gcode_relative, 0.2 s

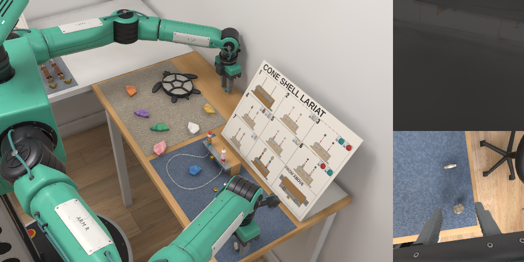R 496 -472 43, 0 -1 -100, 10 -99 1, 54. L 796 153 20, 1 0 -100, 10 -100 0, 32. Base. Camera 147 -953 1025, 31 65 -70, 91 -42 1

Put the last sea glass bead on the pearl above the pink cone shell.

T2 G91 G1 X-0.4 Y0.0 Z-4.3
